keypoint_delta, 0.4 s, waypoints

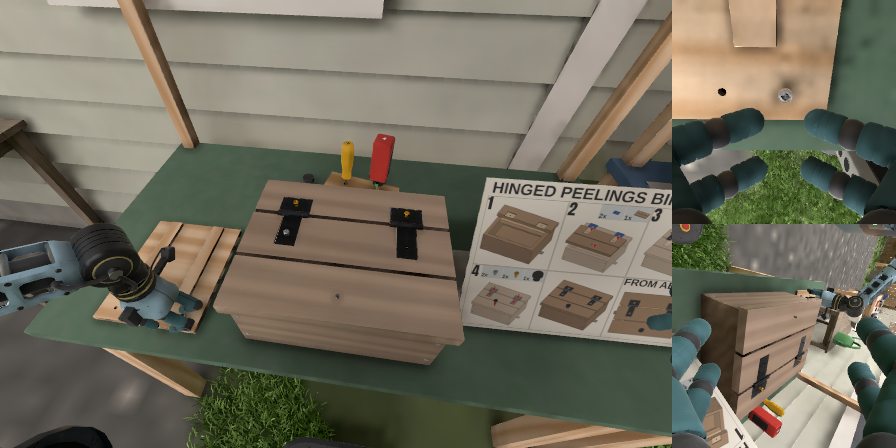R 317 261 102, -82 57 3, -57 -82 -12, 99, tips 19 -58 131, 19 58 131, -19 58 131, -19 -58 131. L -315 554 233, 0 100 0, 99 0 -14, 22, tips 19 19 109, 19 -19 109, -19 -19 109, -19 19 109. Base. Head 8 49. Camera 581, 0 76 65, 100 0 0

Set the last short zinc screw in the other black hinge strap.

R500500500503504501498496500t500500500i500499500m500500500r500499500 L502529500497500501506500499t500500500i500500500m500500500r500500500 B500500500
